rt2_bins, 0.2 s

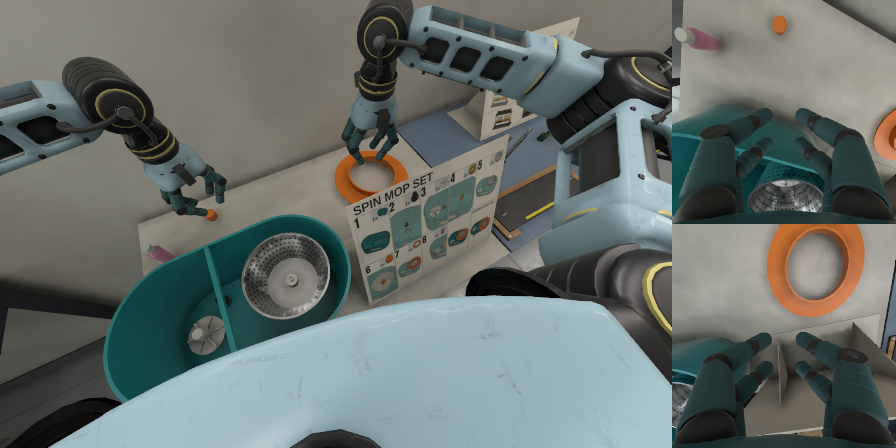R 457 -195 252, 0 -2 -100, 0 -100 2, 24, tips 18 -20 131, 19 20 131, -19 21 131, -19 -21 132. L 450 165 225, 1 -1 -100, 54 -84 1, 23, tips 18 20 131, 19 -20 131, -19 -20 131, -19 20 131. Base. Camera 116 -19 612, 46 -14 -88, -29 -96 0

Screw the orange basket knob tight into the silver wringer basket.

0 128 128 128 128 128 128 200 128 128 128 128 128 128 128 128 128 128 128 128 131 130 124 128 128 133 194 128 130 128 128 126 128 128 126 128 128 130 128 128 128 128
